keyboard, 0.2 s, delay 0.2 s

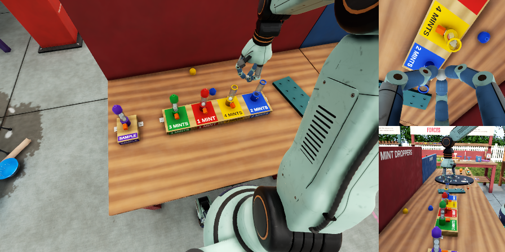R 225 482 474, 1 100 0, -26 1 97, 12, tips 0 -15 145, 12 7 146, -12 6 146. Base. Head -14 62. Camera 685, 0 88 47, 100 0 0

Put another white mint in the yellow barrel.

> a3 f14 x12 thumb 0 -2 2 index 3 2 2 middle -3 1 2
